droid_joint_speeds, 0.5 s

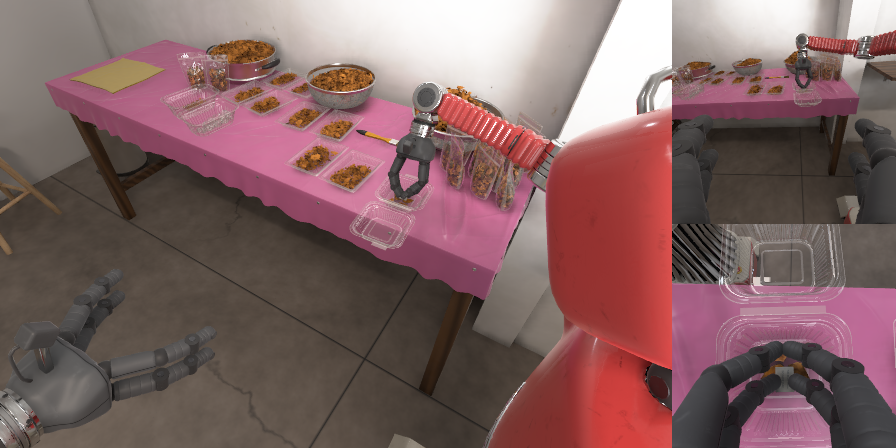R joints 44 69 -21 75 95 -103 -5, 479 -532 785, -2 44 -90, 100 5 0, 0, tips 18 -7 146, 18 6 146, -18 11 147, -18 -11 148. L joints 53 38 -17 106 -70 76 -134, 533 116 1008, 9 -96 -27, -99 -6 -11, 126, tips 18 74 147, 18 -74 147, -18 -74 147, -18 74 147. Torso joints 288. Camera 209 220 1414, 39 -61 -69, -84 -54 0

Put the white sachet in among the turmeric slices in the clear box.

[-0.03, 0.01, 0.01, 0.02, 0.01, 0.03, -0.01, 1.00, 0.000, 0.000, 0.000, 0.000, 0.000, 0.000, 0.000, 0.000, 0.000, 0.000, 0.000, 0.000, 0.00, 0.00, 0.00, 0.00, 0.00, 0.00, 0.00, 0.00, 0.000, 0.000, 0.000, 0.000, 0.000, 0.000, 0.000, 0.000, 0.000, 0.000, 0.000, 0.000, 0.000]
